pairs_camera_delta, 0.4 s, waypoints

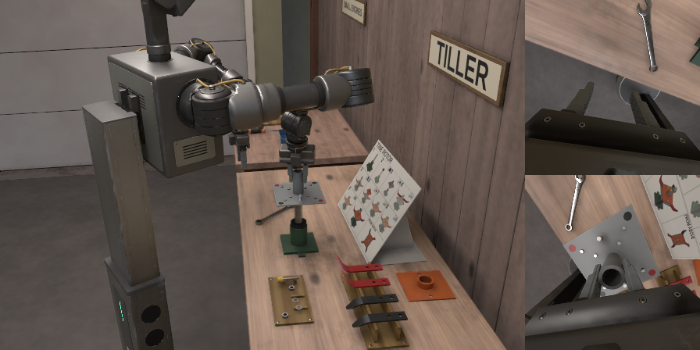R 118 11 1707, 7 82 57, 98 5 -19, 36. L -79 -53 2002, 4 91 42, 22 40 -89, 64. Base. Camera 1808, -4 -91 -42

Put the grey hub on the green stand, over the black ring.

R: position x=+0 y=+41 z=+18 rotation rx=-0.1 ry=-0.2 rz=-0.6 grip=-10 | L: position x=-1 y=+0 z=-1 | base forward=+0 left=+0 turn_left=+0.0
